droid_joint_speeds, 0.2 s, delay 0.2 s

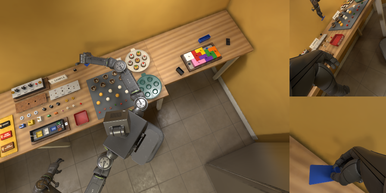R joints 96 36 -96 57 62 -74 66, 702 -337 974, 0 0 -100, 77 -64 0, 7, tips 13 29 104, 18 50 106, 3 49 105, -7 27 56, -16 28 53. L joints 101 104 -92 105 -59 79 120, 354 450 973, 0 0 -100, -49 87 0, 53, tips 13 -7 105, 18 -73 106, 3 -73 105, -7 -28 56, -16 -28 52. Torso joints 658. Base. Camera -125 -39 2175, 19 -21 -96, -85 -52 -5

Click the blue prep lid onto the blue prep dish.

[0.00, -0.01, 0.00, 0.00, 0.00, 0.00, 0.00, 1.00, 0.000, 0.000, 0.000, 0.000, 0.000, 0.000, 0.000, 0.000, 0.000, 0.000, 0.000, 0.000, 0.000, 0.000, 0.000, 0.00, 0.00, 0.00, -0.01, 0.00, 0.00, -0.01, 0.34, 0.000, 0.000, 0.000, 0.000, 0.000, 0.000, 0.000, 0.000, 0.000, 0.000, 0.000, 0.000, 0.000, 0.000, 0.000, 0.000, -0.116, -0.220, -0.28]
